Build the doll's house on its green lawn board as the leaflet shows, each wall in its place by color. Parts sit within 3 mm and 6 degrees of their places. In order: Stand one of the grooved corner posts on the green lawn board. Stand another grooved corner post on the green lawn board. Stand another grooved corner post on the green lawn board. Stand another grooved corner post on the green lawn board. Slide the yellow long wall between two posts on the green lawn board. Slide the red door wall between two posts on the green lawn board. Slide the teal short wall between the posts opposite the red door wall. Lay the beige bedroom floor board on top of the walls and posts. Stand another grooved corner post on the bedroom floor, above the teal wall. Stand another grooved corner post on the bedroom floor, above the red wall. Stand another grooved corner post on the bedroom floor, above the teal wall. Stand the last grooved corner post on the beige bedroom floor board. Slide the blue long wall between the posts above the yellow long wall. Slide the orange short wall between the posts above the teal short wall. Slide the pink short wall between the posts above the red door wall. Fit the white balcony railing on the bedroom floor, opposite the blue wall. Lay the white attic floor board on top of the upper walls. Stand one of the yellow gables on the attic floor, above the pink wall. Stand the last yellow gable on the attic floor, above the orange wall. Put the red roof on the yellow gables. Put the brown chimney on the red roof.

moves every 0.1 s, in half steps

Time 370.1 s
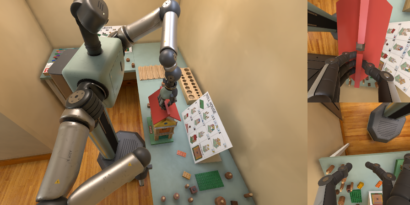C551 R486708300500600500485500599032t500475645i523603629m500524647r477602629e435612254 L520664384494600499598506517008t500514644i523488646m500488646r477488646e520566455

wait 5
L494496501502502500500
L490494500504502499500
L490498500
L494502501
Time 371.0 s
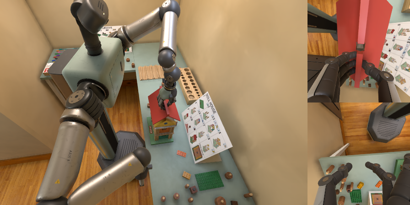C551 R486708300500600500485500599032t500475645i523603629m500524647r477602629e435612254 L519664383495600501599505516008t500514644i523488646m500488646r477488646e520565453

hold
hold
hold
hold
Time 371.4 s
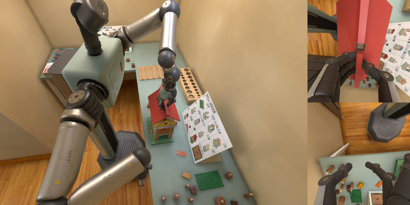C551 R486708300500600500485500599032t500475645i523603629m500524647r477602629e435612254 L519664383495600501599505516008t500514644i523488646m500488646r477488646e520565453

hold
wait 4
L498500502t500476487i500518491m500518491r500515493
L498504502
L498508502
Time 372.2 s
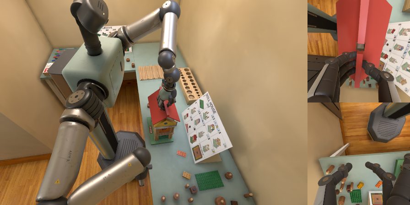C551 R486708300500600500485500599032t500475645i523603629m500524647r477602629e435612254 L519665383495600501599505516008t500514644i523488646m500489646r477488646e520566453

L497510504
L497508504
L497508504
L498508502
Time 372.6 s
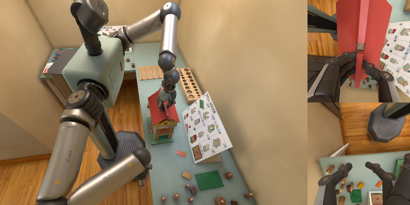C551 R486708300500600500485500599032t500475645i523603629m500524647r477602629e435612254 L519667383495600501599505516008t500514644i523489646m500489646r477488646e521567452

L498508502
L498508502
L497508504
L497508504
